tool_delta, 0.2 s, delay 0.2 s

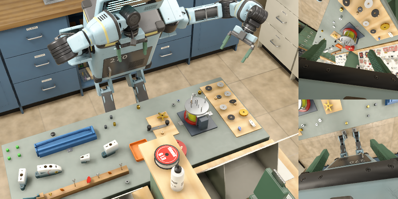R -98 1102 1375, 0 100 0, -92 0 -39, 110. L 376 1167 1457, -50 79 -37, 75 17 -64, 110. Base. Camera 1424, -1 71 70, 100 2 0

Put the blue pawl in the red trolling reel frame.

R500500500 L468519550506509467500 B500500500
